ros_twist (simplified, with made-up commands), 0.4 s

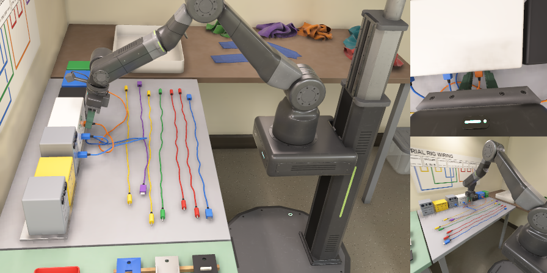R 745 -60 848, 26 0 -97, 0 -100 0, 27. Base. Camera 564 1259 1689, -13 -82 -56, -99 11 6

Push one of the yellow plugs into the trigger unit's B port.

twist: {linear: {x: 0.002, y: -0.001, z: 0.018}, angular: {x: 0.01, y: -0.01, z: 0.00}}
gripper: {position: 0.027}
cmd_vel: {linear: {x: 0.000, y: 0.000}, angular: {z: 0.000}}
